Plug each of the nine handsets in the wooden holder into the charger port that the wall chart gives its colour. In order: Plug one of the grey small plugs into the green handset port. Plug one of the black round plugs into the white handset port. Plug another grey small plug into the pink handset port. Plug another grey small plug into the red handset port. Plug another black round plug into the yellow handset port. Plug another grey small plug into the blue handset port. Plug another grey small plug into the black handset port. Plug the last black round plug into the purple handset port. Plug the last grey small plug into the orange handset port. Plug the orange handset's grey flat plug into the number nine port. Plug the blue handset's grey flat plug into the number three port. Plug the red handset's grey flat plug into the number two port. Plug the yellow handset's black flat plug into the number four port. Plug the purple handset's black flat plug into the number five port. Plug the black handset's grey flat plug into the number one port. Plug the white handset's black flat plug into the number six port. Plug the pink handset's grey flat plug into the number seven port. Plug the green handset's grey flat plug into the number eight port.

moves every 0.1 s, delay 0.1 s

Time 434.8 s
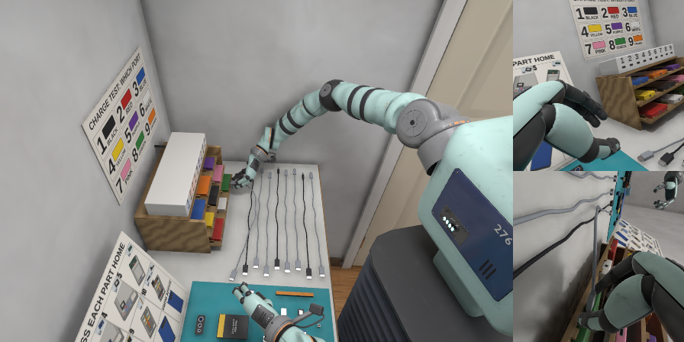C544 R482706443422562494501491400016t510518605i513556605m506537561e558623451 L496682333484569570584547473025t513480604i518442605m504442605e565651237

Rt502504499i500499500
R501498499501500500500t501504499
R502498499502501499500t501501499i500499500
R503498498503503499500t500501500i500499500
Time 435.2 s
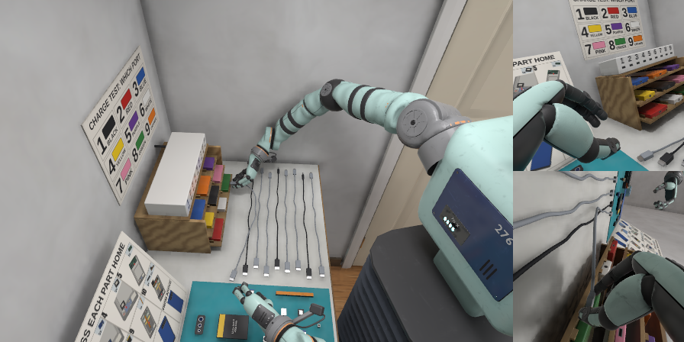C544 R482706443422562495500492400010t512524605i513555605m506537562e558622452 L496682333484569570584547473025t513480604i518442605m504442605e565651237

R503498498504504499500t501504499i501495499
R503498498504505499500t500501500i500499500
R504498499504504498500t500503499i500496499
R504498499504503498500t500499500i500501500
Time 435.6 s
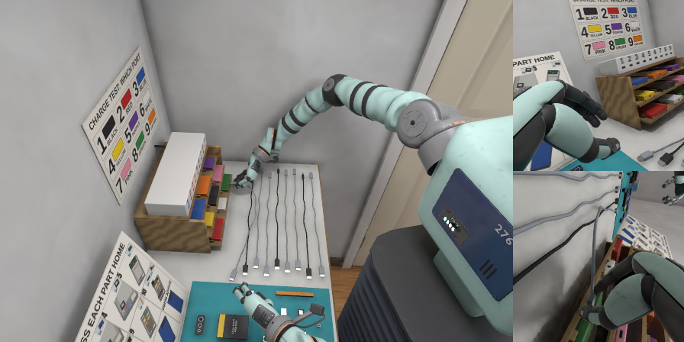C544 R483706443423564503494498400006t513526604i513553605m506537562e560619454 L496682333484569570584547473025t513480604i518442605m504442605e565651237

R502498498i500501500
Rt500498501
hold
Rt500501500i500499500
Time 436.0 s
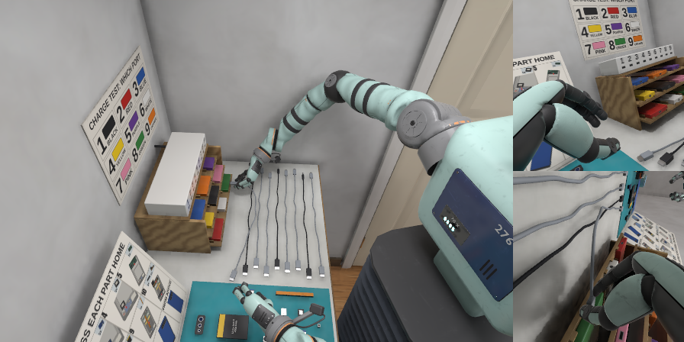C544 R483706442424565506492500400008t513525605i513553605m506537562e561618454 L496682333484569570584547473025t513480604i518442605m504442605e565651237

Rt500505500i500496500
hold
Rt500505500i500496500
Rt500501500i500499500
Rt501511496i502490496m500499499
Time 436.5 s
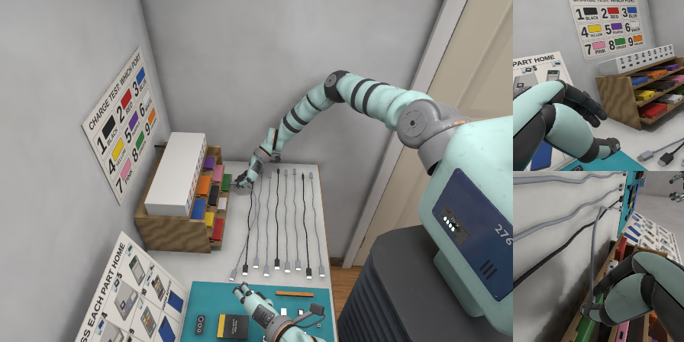C544 R483706442424565506492500400003t513528605i513551606m506537562e561618454 L496682333484569570584547473025t513480604i518442605m504442605e565651237

Rt502521491i504480491m500500497
Rt503528486i505474486
Rm500500497
Rt503526487i505474486m500500497
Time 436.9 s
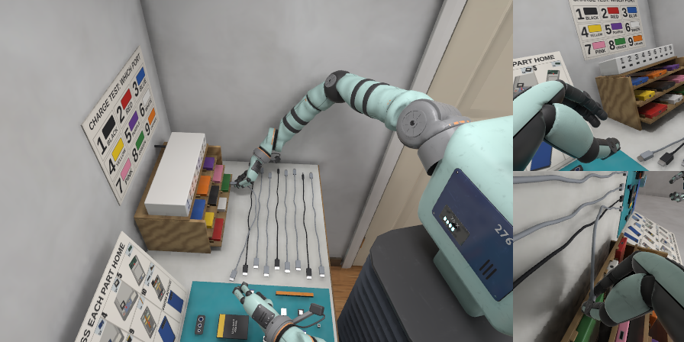C544 R483706442424565506492500400000t513531604i514549605m506537559e561618454 L496682333484569570584547473025t513480604i518442605m504442605e565651237

hold
Rm500500497
hold
hold
R498498500m500500498
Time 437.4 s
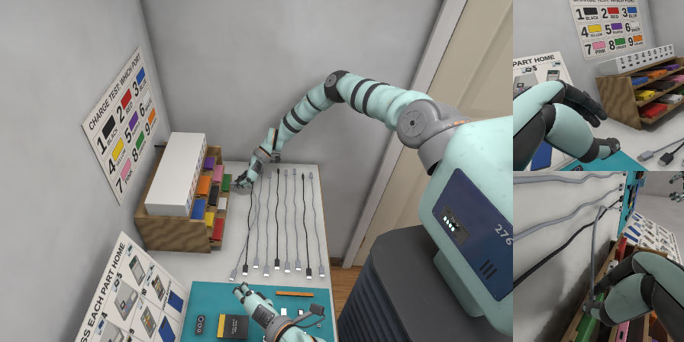C544 R483706442424565506492500400000t513531604i514549605m506537556e561618454 L496682333484569570584547473025t513480604i518442605m504442605e565651237

R495498500
R493498499
R492497499m500501498
hold
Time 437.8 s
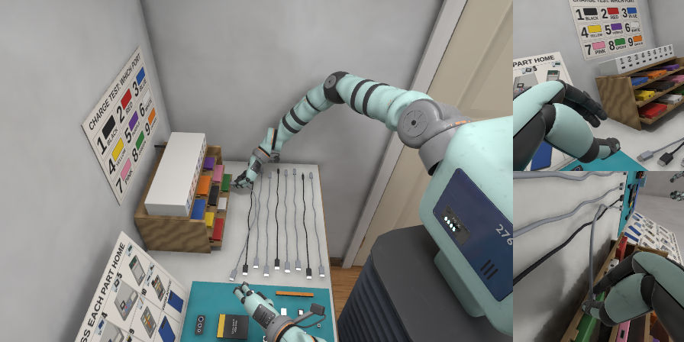C544 R482706443424565506492500400000t514531604i514549605m506537554e560619453 L497682333484569570584547473025t513480604i518442605m504442605e565651237

hold
R495499499
R494498499
R496498499
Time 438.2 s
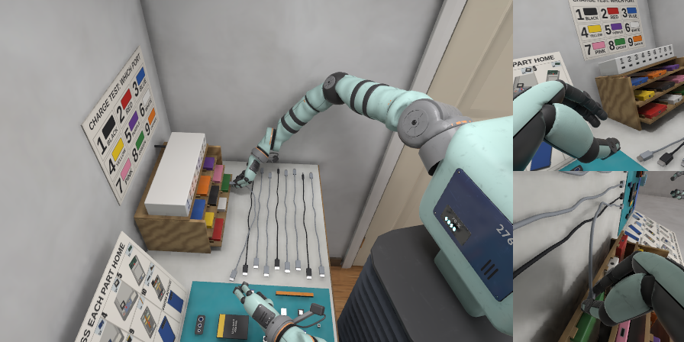C544 R481706443424565506492501400000t514532603i514548604m506538552e559619453 L496682333484569570584547473025t513480604i518442605m504442605e565651237

hold
Ri504478488
hold
Rt501520491i503481490
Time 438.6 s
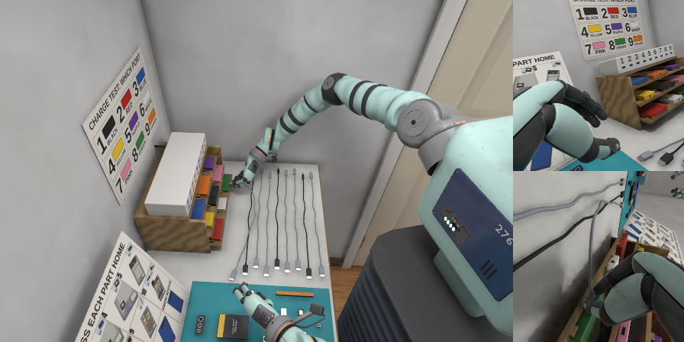C544 R480706443424565506492501400000t514533603i514546604m506538552e559619453 L496682333484569570584547473025t513480604i518442605m504442605e565651237

R500498499t501515494i503485493
R501498499t501511496i502489495
R501497499t501509497i502491497
R502497499t500507498i501493498
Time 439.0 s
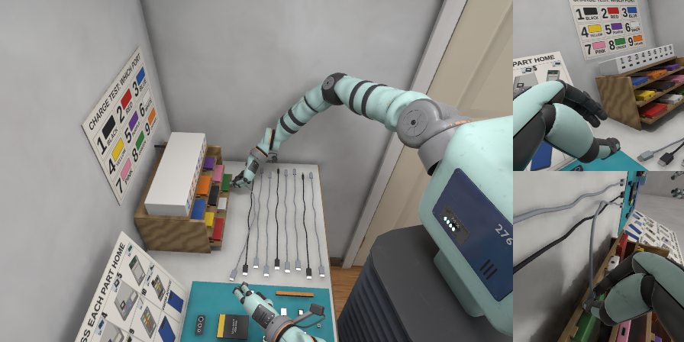C544 R481706443424565506492501400000t514532603i514546604m506538552e559619453 L496682333484569570584547473025t513480604i518442605m504442605e565651237

R503498499t500506498i500495498
Rt500505498i500495498
R503498499i501496498
Rt501504499
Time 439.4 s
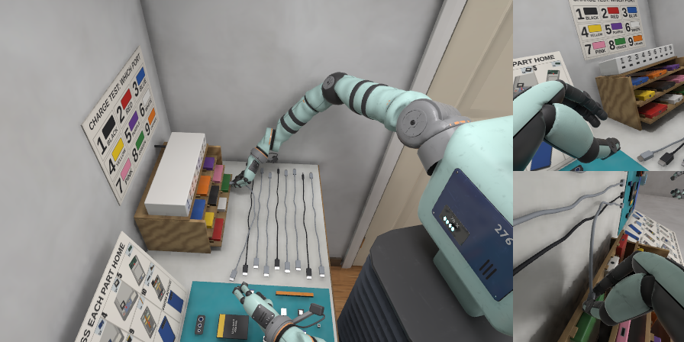C544 R481706443424565506492500400000t513532603i514546604m506538552e560619453 L496682333484569570584547473025t513480604i518442605m504442605e565651237

Rt501505499i501496499
hold
Rt500504499i500497499
Rt500501499i500499499
R501498499t500499500i500500499
Rt500498500i500501500
Rt500498500i500502500
Rt500497500i500503500
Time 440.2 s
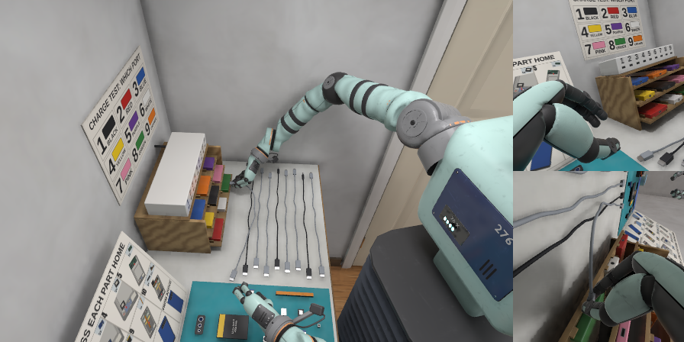C544 R481706443424565506492500400001t513530604i514548604m506538552e560619453 L496682333484569570584547473025t513480604i518442605m504442605e565651237

hold
Rt500497500i499503500m500500502
Rt500497500i499503501m500499506
Ri499503501m500499507
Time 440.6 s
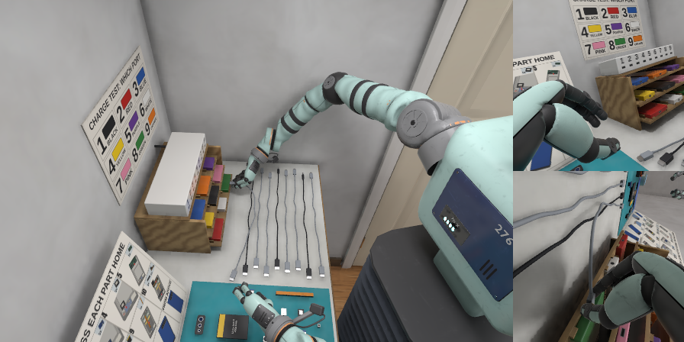C544 R481706443424565506492500400005t513527604i513552604m506538554e560619453 L496682333484569570584547473025t513480604i518442605m504442605e565651237

Rt500498501m499499504
Ri500501501m499500502
Ri500501500m500500502
Rt500503500i500498500m500500504
R502497499t500504499i500497499m500500503
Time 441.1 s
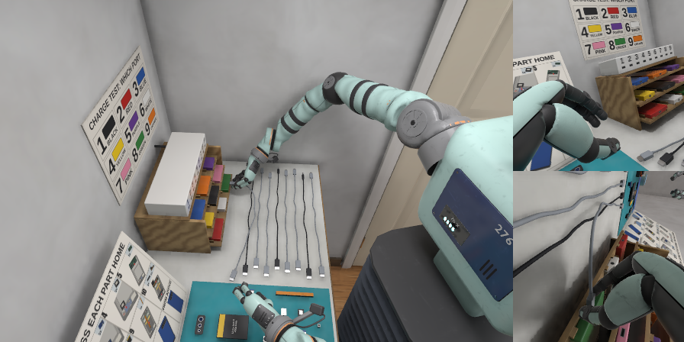C544 R481706443424565506492500400007t512525605i513554605m505537560e560619453 L496682333484569570584547473025t513480604i518442605m504442605e565651237

R504496499500501500500t501506499i501495499m500500501
R507494500500502501500t500503499i500498499
R510490500500504501500t500499500i500501500m500500501
R513485499500506501500t500496500i499503500m500500501
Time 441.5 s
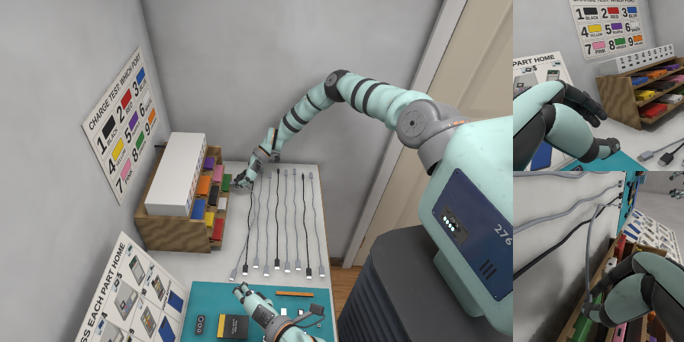C544 R484704443424564509489500401003t513529604i513551604m505537562e562616455 L496682333484569570584547473025t513480604i518442605m504442605e565651237

R514481499500508501500
R513486500500511501500i500502501
R510493501500514501500
R508498503501516501500
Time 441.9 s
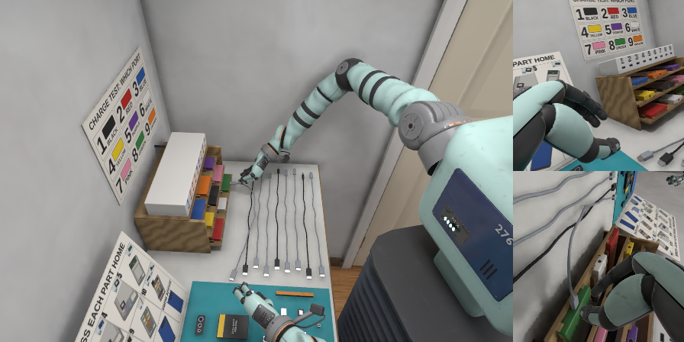C544 R489699443426564522472500404008t513525604i513554605m505537562e570611459 L496682333484569570584547473025t513480604i518442605m504442605e565651237

R508500504501517501500
R508500504500517501500e519511503
R507499505500517501500e514509502
R506499507501517502500
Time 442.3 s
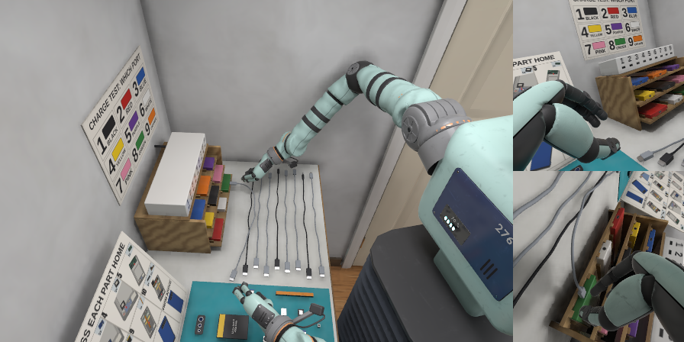C544 R492699446433563540449501414008t513525604i513554606m505537562e578615460 L496682333484569570584547473025t513480604i518442605m504442605e565651237

R505502507501517501500
R504501508501518501500
R504502508501518501500
R504502508501517501500
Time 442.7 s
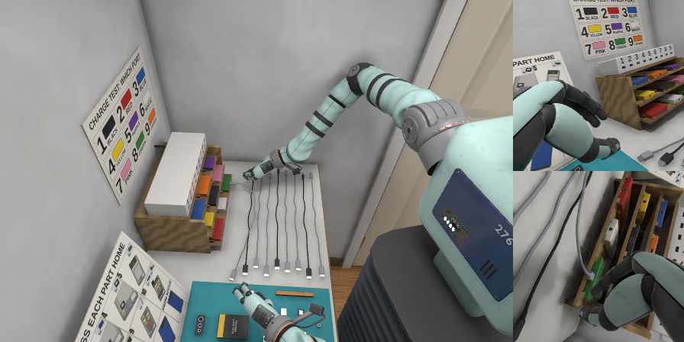C544 R494701450445561557428500431008t513525604i513554606m505537562e577616460 L496682333484569570584547473025t513480604i518442605m504442605e565651237

R504502508501517501500
R503501507501517501500
R503502506501517500500
R503503505501517500500
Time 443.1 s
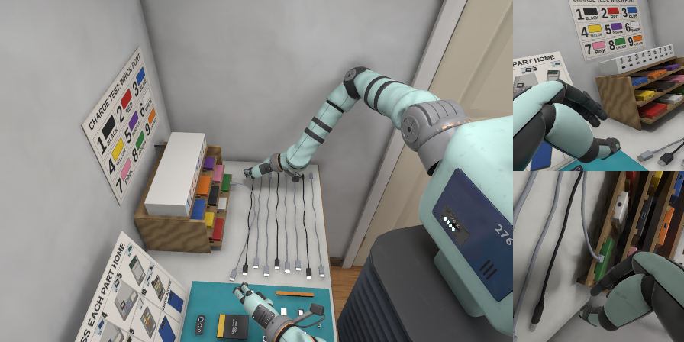C544 R496703454461561570413500451008t513525604i513554606m505537562e575619459 L496682333484569570584547473025t513480604i518442605m504442605e565651237

R503503505502517501500
R503505505502518501500
R502506505501518500500
R502507504501517500500
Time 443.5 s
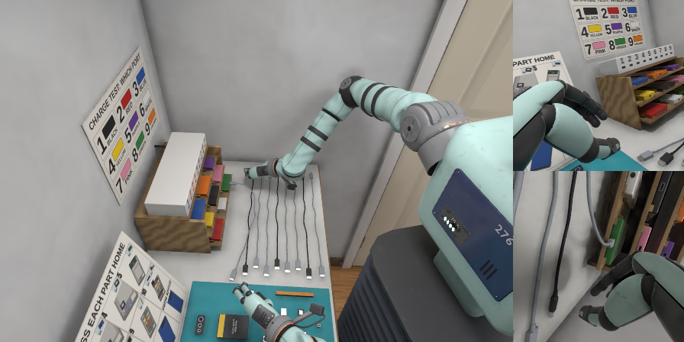C544 R497706457481559578403501476008t513525604i513554606m505537562e572626456 L496682333484569570584547473025t513480604i518442605m504442605e565651237

R502508504502516500500
R502507502502514500500
R501506501501512501500
R501505502501510501500
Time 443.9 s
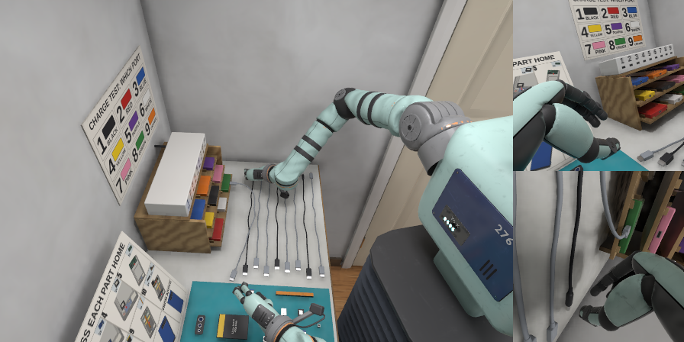C544 R498710459498558582400501498008t513525604i513554606m505537562e569633452 L496682333484569570584547473025t513480604i518442605m504442605e565651237

R501503502501508500500
R501501500500506500500
R501500499
R501499500500501500500
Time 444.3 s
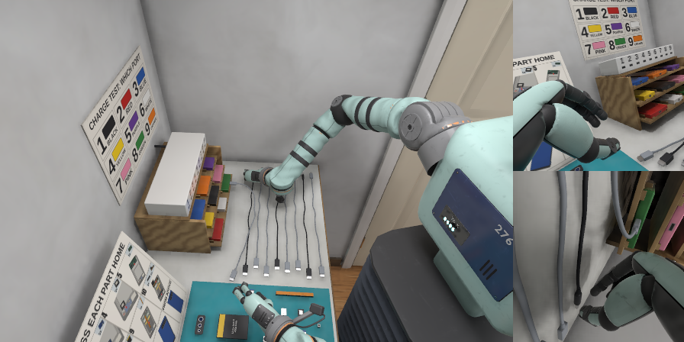C544 R498711459506557582400500506008t513525604i513554606m505537562e567636450 L496682333484569570584547473025t513480604i518442605m504442605e565651237

hold
hold
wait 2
R500500500
R500501501
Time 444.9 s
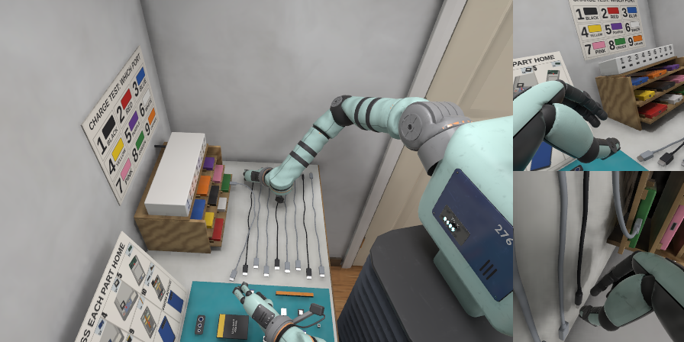C544 R498712460506557582400501507008t513525604i513554606m505537562e567636450 L496682333484569570584547473025t513480604i518442605m504442605e565651237

R501502501
R501503500500500501500
R501503500
R501502500
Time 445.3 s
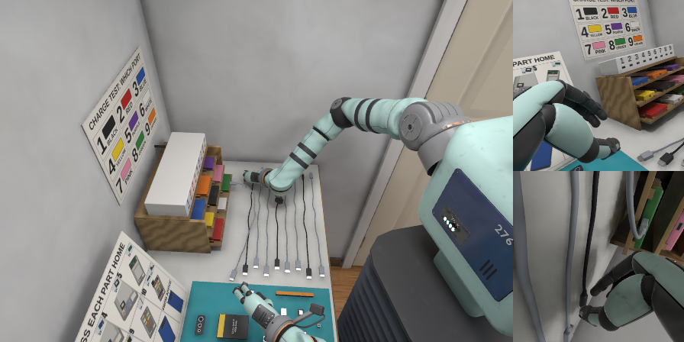C544 R498714460506557582400500507008t513525604i513554606m505537562e567637449 L496682333484569570584547473025t513480604i518442605m504442605e565651237

R501502500
R501503499
R501503499
R501498499i500501500
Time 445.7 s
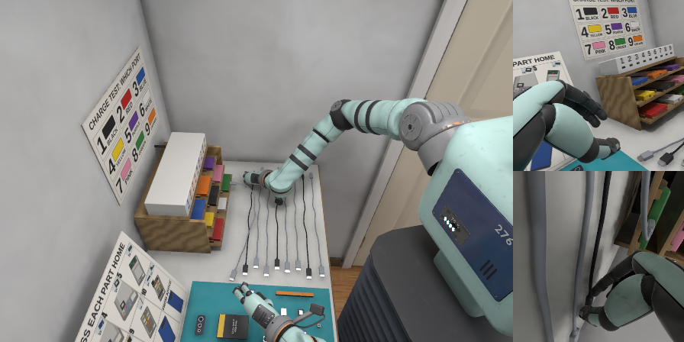C544 R498715460505557582400500507008t512525604i513554605m505537562e567639449 L496682333484569570584547473025t513480604i518442605m504442605e565651237

hold
hold
hold
hold
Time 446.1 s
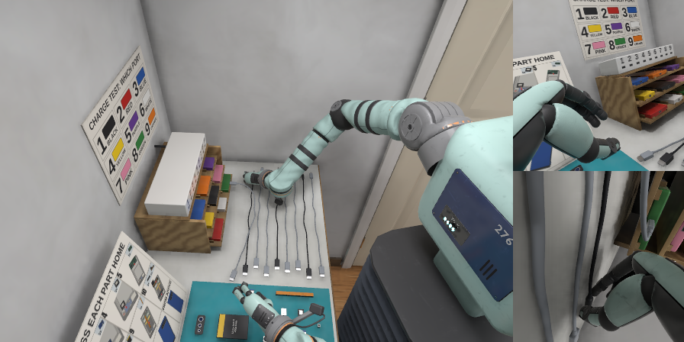C544 R498715460506557582400500507008t513525604i513554605m505537562e567638449 L496682333484569570584547473025t513480604i518442605m504442605e565651237

hold
Ri500498500
Rt500504500i500495500
hold
Ri500494500
Rt500503500i501494500
R501499499t500503501i501494500
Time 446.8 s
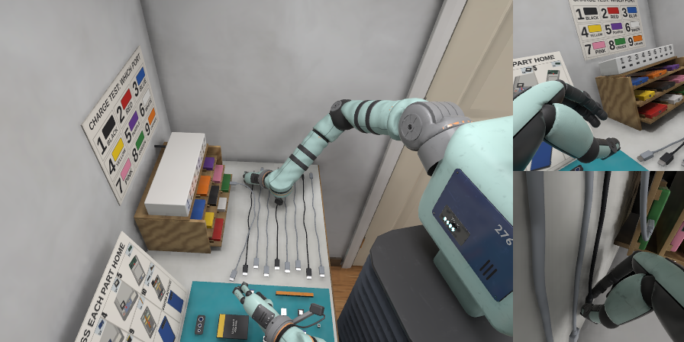C544 R498715460505557582400500507003t513528604i513550606m505537562e567638449 L496682333484569570584547473025t513480604i518442605m504442605e565651237

Rt500503500i501493499
Rt500501499i501495498
Rt500502499i501494498m500500498
Rm500500497
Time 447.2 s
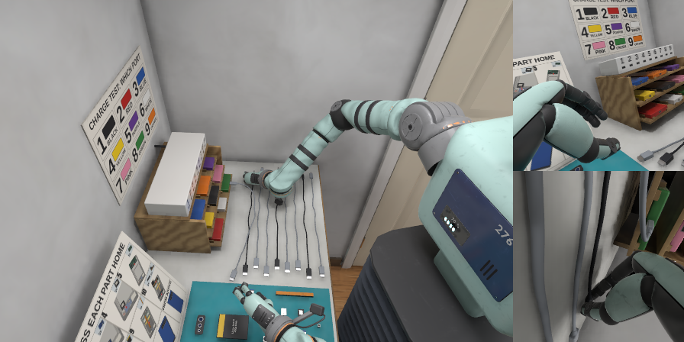C544 R498715460505557582400500507001t512528605i513547606m505537562e567638449 L496682333484569570584547473025t513480604i518442605m504442605e565651237

Rt501505499i501494499
Rm500500498
hold
hold
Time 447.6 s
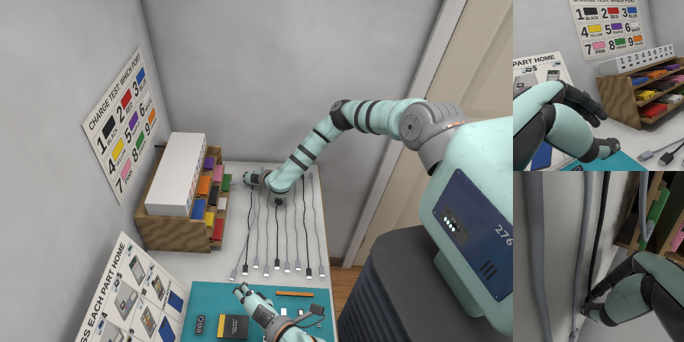C544 R498715460505557582400500507000t513529604i513547606m505537559e567638449 L496682333484569570584547473025t513480604i518442605m504442605e565651237

R501497500
R501495499
R501490498
R501485497500498500500
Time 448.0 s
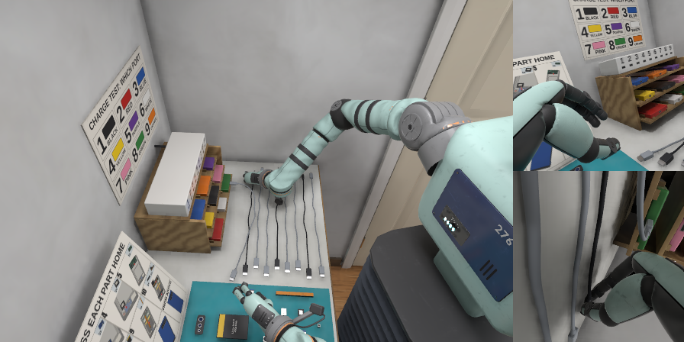C544 R498714460506557582400500507000t513529605i514546606m505537559e567637449 L496682333484569570584547473025t513480604i518442605m504442605e565651237

R501481495501493500500
R501478490501489500500
R502476484500485500500
R502476479500482500500
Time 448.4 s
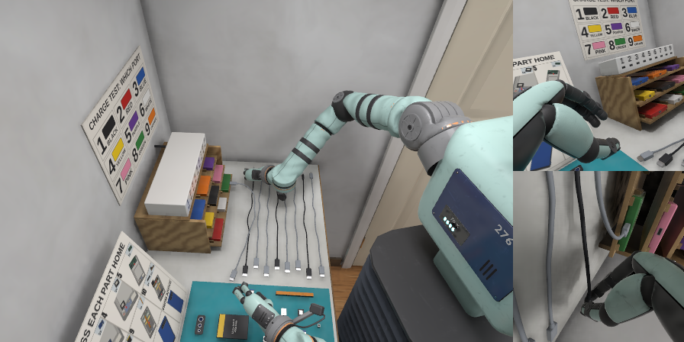C544 R498706457495557582400500494000t513529605i514546606m505537559e570629454 L496682333484569570584547473025t513480604i518442605m504442605e565651237

R501479477500482500500
R500484477500482500500
R500490479500481500500
R500495480500481500500
